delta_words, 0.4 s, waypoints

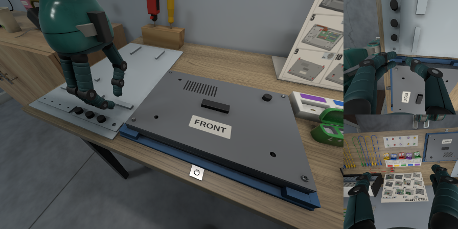R 468 -249 49, 0 100 0, -93 0 37, 126, tips 0 -75 146, 12 74 147, -12 74 147. L -122 164 195, -1 100 -3, 37 3 93, 19, tips 0 19 146, 12 -17 146, -12 -18 146. Base. Head 22 49. Camera 236, 0 75 66, 100 0 0

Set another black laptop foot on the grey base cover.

R down 1 L left 43 down 29 near 2 tipaway 0 open 1t500500500i500500500m500500500 B500500500
